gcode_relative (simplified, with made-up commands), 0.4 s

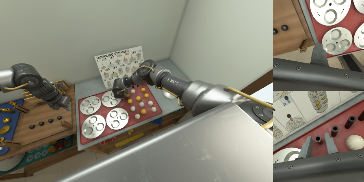R 659 -115 37, 69 -25 -68, -34 -94 0, 33. L 522 267 186, -1 0 -100, -50 -87 1, 0. Base. Head -22 54. Camera 118 -27 746, 54 -22 -81, -37 -93 0

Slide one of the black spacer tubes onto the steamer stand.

T1 G91 G1 X-0.1 Y0.4 Z-0.2 A0.0 B0.0 C0.0 S9.3
T2 G91 G1 X0.0 Y0.0 Z0.0 A0.0 B0.0 C0.0 S0.5
